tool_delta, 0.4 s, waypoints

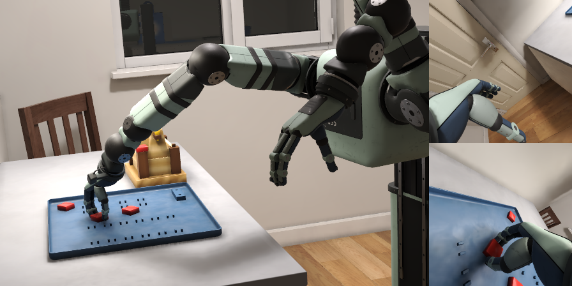R -319 534 1669, 0 100 0, -70 0 72, 29, tips 12 17 105, 20 59 106, 5 59 106, -8 34 56. L 117 288 1045, 0 100 0, 91 0 41, 81, tips 13 10 103, 18 -89 104, 3 -89 105, -11 -90 102. Base. Camera 554, -1 22 98, 100 7 0

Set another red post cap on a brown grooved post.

R498502479500500500483t502522494i499490497m499490496r500500497 L500500500500500500500 B500500500
